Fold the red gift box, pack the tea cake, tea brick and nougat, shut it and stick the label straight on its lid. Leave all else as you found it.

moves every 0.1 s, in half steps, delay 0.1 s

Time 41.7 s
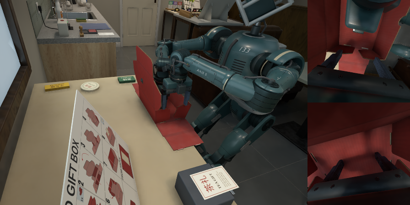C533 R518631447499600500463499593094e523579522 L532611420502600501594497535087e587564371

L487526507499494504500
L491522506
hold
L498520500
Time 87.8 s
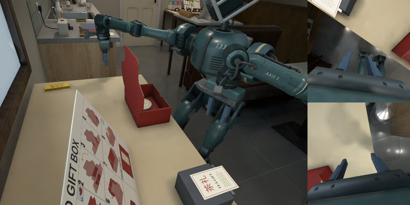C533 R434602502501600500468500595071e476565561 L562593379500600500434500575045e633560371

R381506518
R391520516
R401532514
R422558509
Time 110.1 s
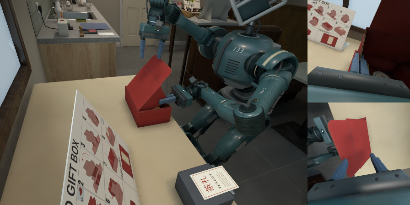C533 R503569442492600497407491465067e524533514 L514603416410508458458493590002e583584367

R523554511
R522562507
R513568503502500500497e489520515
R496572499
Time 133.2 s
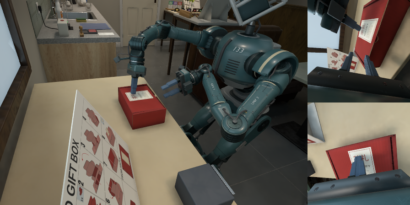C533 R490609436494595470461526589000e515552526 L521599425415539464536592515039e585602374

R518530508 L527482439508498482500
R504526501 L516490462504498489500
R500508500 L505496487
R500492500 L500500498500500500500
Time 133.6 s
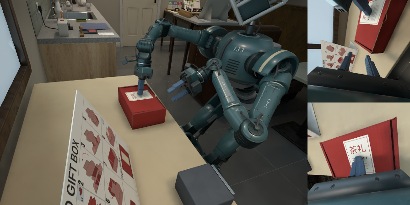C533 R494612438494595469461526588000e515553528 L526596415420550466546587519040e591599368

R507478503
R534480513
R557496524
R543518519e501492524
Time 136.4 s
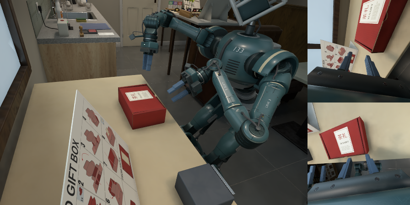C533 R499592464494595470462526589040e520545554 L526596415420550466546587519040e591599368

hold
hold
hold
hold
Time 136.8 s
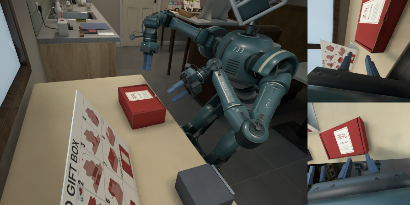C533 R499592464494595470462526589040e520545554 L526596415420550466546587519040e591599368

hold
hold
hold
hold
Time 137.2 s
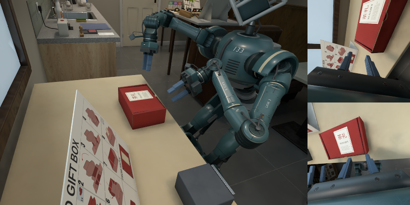C533 R499592464494595470462526589040e520545554 L526596415420550466546587519040e591599368

done
